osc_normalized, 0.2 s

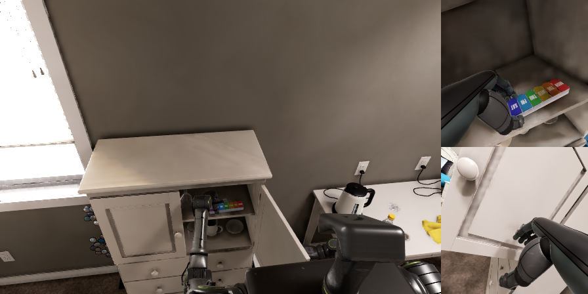R 513 -172 832, -1 49 -87, 22 85 48, 90, tips 18 2 148, 25 109 149, 4 110 149, -15 110 145, -32 108 129. L 783 167 1018, 10 -29 -95, -99 1 -10, 36, tips 18 -28 148, 25 -82 149, 4 -81 148, -15 -80 144, -33 -79 130. Camera -192 285 2140, 80 -11 -59, -13 -99 1

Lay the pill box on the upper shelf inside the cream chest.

[0.000, 0.000, 0.000, 0.000, 0.000, 0.000, -0.57, 0.000, 0.000, 0.000, 0.000, 0.000, 0.000, 0.000, 0.000, 0.000, 0.000, 0.000, 0.000, 0.000, 0.000, 0.000, 0.010, 0.001, -0.016, -0.001, 0.009, 0.004, 0.62, 0.000, 0.000, 0.000, 0.000, 0.000, 0.000, 0.000, 0.000, 0.000, 0.000, 0.000, 0.000, 0.000, 0.000, 0.000]
